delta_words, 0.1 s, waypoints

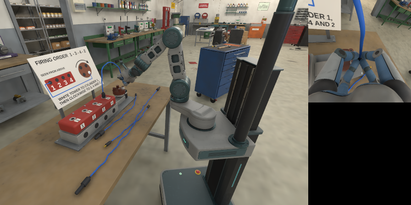R -226 419 1106, -51 52 68, 86 31 41, 9, tips 0 -15 156, 16 0 157, 0 13 155, -14 0 155. Base. Camera 617, 0 49 87, 100 0 0

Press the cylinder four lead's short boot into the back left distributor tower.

R right 48 down 19 away 8 tipnear 9 ccw 4 tipright 12 close 2t500502499i494500497m500500500r501500499
